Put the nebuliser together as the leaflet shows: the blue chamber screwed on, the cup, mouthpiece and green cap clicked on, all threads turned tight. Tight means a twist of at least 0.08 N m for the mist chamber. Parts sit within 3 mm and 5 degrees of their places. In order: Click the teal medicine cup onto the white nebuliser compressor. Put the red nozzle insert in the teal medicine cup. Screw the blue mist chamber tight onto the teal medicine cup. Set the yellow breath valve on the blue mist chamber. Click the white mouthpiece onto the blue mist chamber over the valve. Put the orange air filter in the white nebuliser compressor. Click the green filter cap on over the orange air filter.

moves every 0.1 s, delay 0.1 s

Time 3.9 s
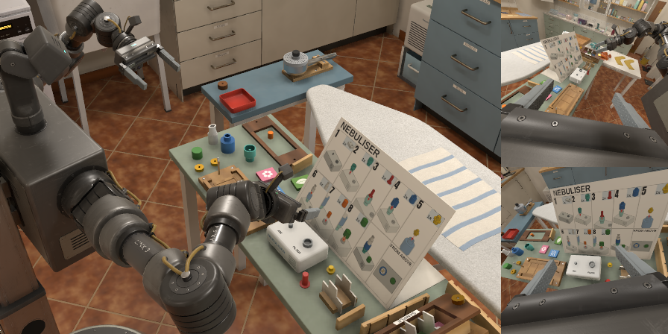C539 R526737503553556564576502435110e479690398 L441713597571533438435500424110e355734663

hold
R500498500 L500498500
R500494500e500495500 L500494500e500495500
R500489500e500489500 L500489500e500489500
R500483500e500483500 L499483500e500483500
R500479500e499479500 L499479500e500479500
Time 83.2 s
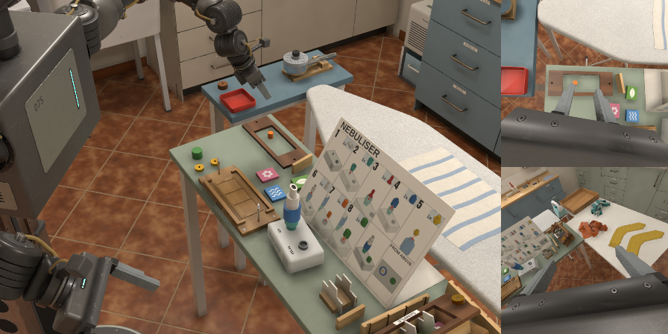C539 R463686385583556499498502400110e352640354 L512757640546587517535500406036e432668660

L501557509500488499500e528516486
L500555503501488499500
L500543500501491499500
L499529499500494500500
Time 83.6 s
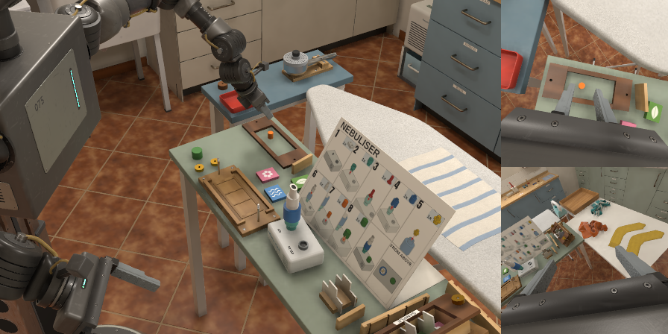C539 R463686385583556499498502400110e352640354 L513779644543586526550500414036e442674655

L499516499
L499507499
hold
hold
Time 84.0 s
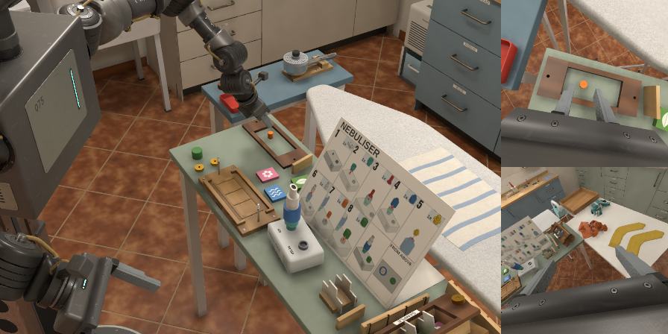C539 R463686385583556499498502400110e352640354 L512785644542587527554500416036e447678652

L500500499
hold
hold
L500500500
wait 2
L502504501
L504509502
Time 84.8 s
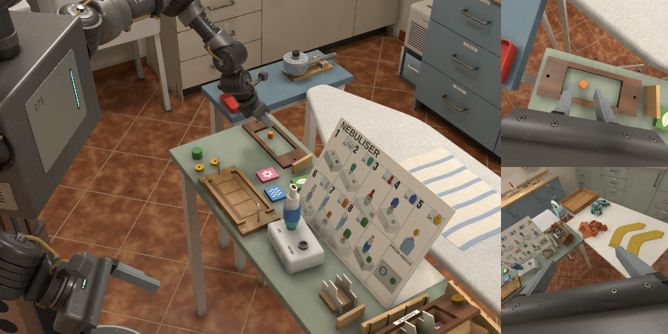C539 R463686385583556499498502400110e352640354 L512785644542587527554500416036e447679652

L506518504
L508524506
L508523506
L507518504
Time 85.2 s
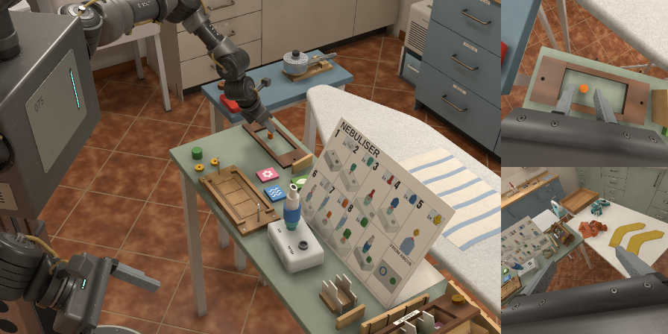C539 R463686385583556499498502400110e352640354 L515793646542587527553500416036e450682649

L505512503
L503508502
L501504501
L500502500
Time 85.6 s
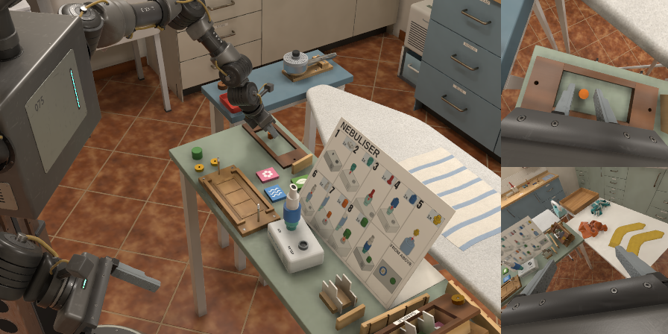C539 R463686385583556499498502400110e352640354 L517797647542587527554500416036e453686646

hold
L500500500500499500477
hold
hold
hold
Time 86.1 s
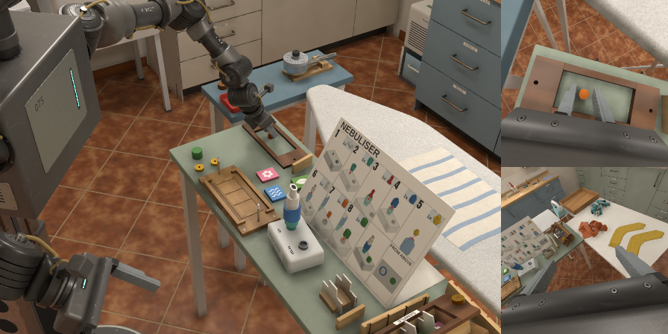C539 R463686385583556499498502400110e352640354 L517798647542587527554500416024e453687646

hold
hold
L500500500500500500496
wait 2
L500493500
L500485500
L500470500500501499500
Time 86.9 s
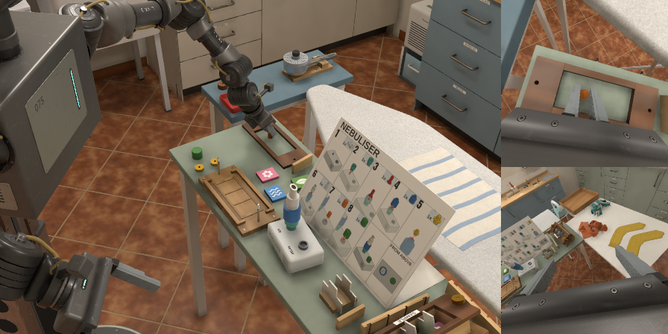C539 R463686385583556499498502400110e352640354 L517796647542587527554500416017e453686646

L499458500
L499448500500501500500
L500443499e483472514
L501441497500501501500
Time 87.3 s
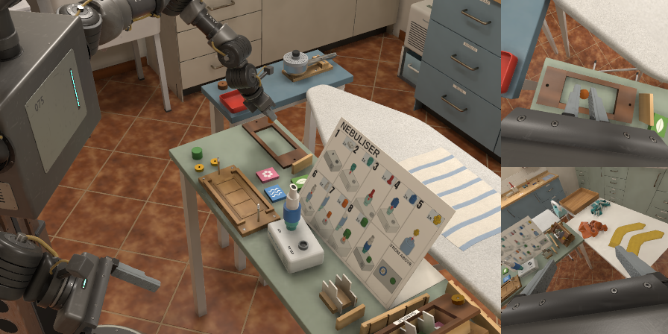C539 R463686385583556499498502400110e352640354 L517779647543586527553500415017e447678652

L503441494
L505443488500501500500
L507447480500501500500
L511456469
